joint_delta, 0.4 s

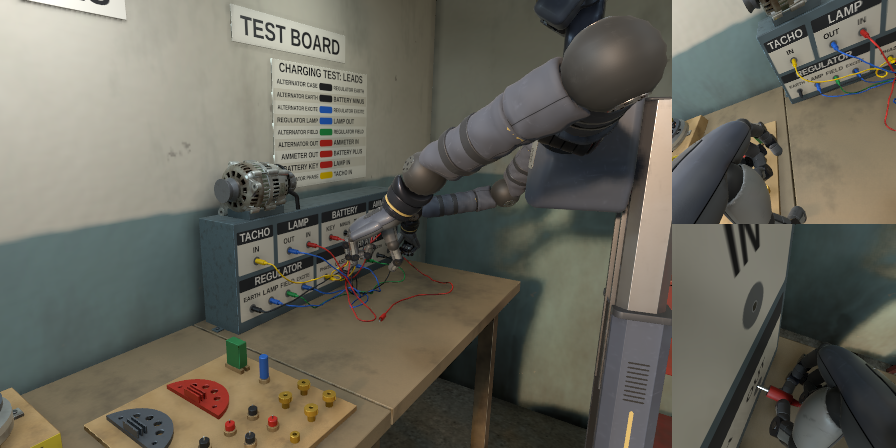R joints 25 42 -40 83 17 -82 144, 554 -409 38, 46 12 -88, -25 -93 -26, 0, tips 18 37 105, 19 57 107, 7 45 63, -10 43 56, -22 42 51. L joints 19 101 -45 134 49 -32 66, 398 332 238, 0 -21 -98, -100 -1 0, 42, tips 15 -8 118, 15 -85 118, 6 -44 75, -10 -40 66, -21 -39 59. Torso joints 812. Base. Camera 145 1113 496, 38 -90 -21, -92 -39 0

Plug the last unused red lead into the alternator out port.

R501499504505486505512500t502524483i506476481m500499500r500500500l501499501 L499500500499501501499499t500500500i500500500m500500500r500500500l500500500
